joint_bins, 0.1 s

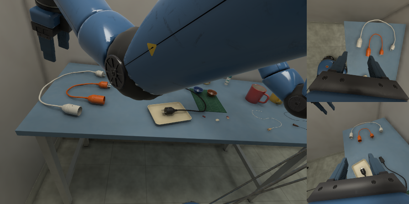R joints 25 -4 127 46 -95 133, 481 -225 318, 58 52 -63, 64 -77 -5, 62. L joints -5 40 76 0 -101 -141, 699 163 314, 26 -3 -96, 54 -82 17, 62. Torso joints 815. Camera 203 353 520, 45 -66 -60, -75 -65 15

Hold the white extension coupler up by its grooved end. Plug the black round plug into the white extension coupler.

134 134 126 139 115 120 168 127 138 113 129 133 129 168 128
